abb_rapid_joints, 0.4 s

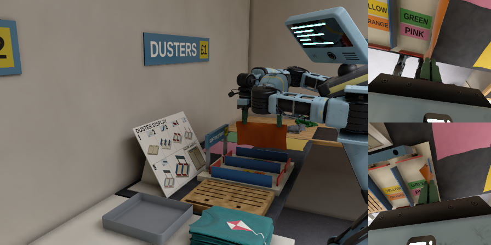R joints 130 27 -100 86 -77 88 -122, 552 -134 210, 0 -1 -100, 0 -100 1, 2. L joints 118 -9 -81 87 92 -99 97, 381 -135 212, 0 -1 -100, 0 -100 1, 2. Torso joints 419. Base. Camera 80 1388 551, 46 -86 -21, -88 -47 -1
T_ROB_R: MoveAbsJ [129.6,27.0,-99.9,86.0,-77.4,87.9,-122.3], vmax, fine, tool0;
T_ROB_R: g_MoveTo 2.1;
T_ROB_L: MoveAbsJ [117.7,-8.9,-80.7,87.0,91.8,-98.7,96.5], vmax, fine, tool0;
T_ROB_L: g_MoveTo 2.2;
Set_torso [419.4];
Set_base [0.0,0.0,0.0];

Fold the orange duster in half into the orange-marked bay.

T_ROB_R: MoveAbsJ [129.7,27.2,-99.9,86.3,-77.4,87.9,-122.3], vmax, fine, tool0;
T_ROB_R: g_MoveTo 0.0;
T_ROB_L: MoveAbsJ [117.8,-9.1,-80.7,86.9,91.7,-98.7,96.6], vmax, fine, tool0;
T_ROB_L: g_MoveTo 0.0;
Set_base [-0.9,64.3,0.1];
